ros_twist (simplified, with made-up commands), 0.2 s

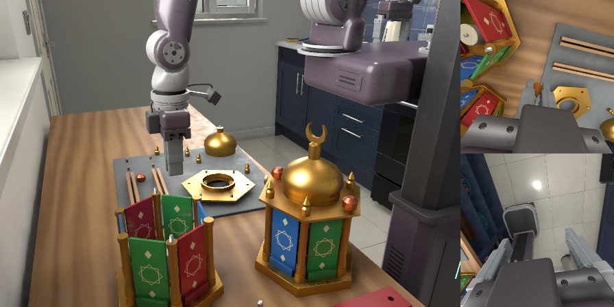R 329 -248 328, 0 0 -100, 0 -100 0, 94. L 55 536 155, 1 1 -100, 100 -4 1, 13. Base. Camera -602 691 464, 85 -36 -39, -39 -92 0

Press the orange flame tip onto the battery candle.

right_twist: {linear: {x: 0.000, y: 0.000, z: 0.000}, angular: {x: 0.00, y: 0.00, z: 0.00}}
right_gripper: {position: 0.094}
left_twist: {linear: {x: -0.158, y: 0.044, z: 0.163}, angular: {x: 0.00, y: 0.00, z: 0.00}}
left_gripper: {position: 0.000}
cmd_vel: {linear: {x: 0.000, y: 0.000}, angular: {z: 0.00}}
